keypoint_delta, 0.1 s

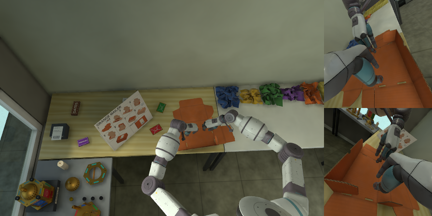R 338 1712 725, -13 99 2, -99 -13 0, 7, tips 22 38 153, 23 78 155, 8 54 93. L 202 1711 690, -1 100 1, -92 -1 -39, 16, tips 21 -34 153, 23 -87 155, 8 -55 93. Base. Camera 2578, -1 88 47, 100 1 0

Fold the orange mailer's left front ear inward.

R484520492519498492533505493t500503499i500496499m500500499 L488459469493500493512499511t500511500i499494499m500501500 B500500500
